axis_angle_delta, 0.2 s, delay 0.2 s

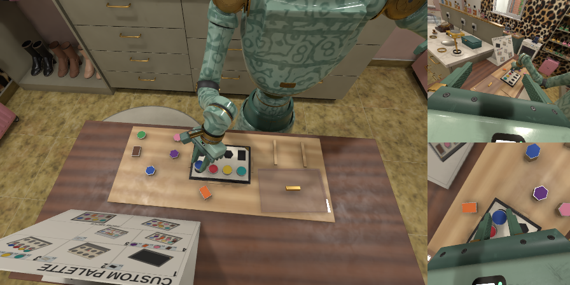R 503 -309 859, 31 -31 -90, -70 -71 0, 32. L 401 207 1197, 54 -81 -22, -83 -55 -2, 110. Base. Camera 782 -223 1484, -50 -6 -86, -9 100 -2

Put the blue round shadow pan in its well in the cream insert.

right position: -0.1 -0.2 -1.4; rotation: -0.29 -0.31 -0.91 0.2; gripper: 2.2
left position: 0.0 0.0 0.0
base: 0.0 0.0 0.0
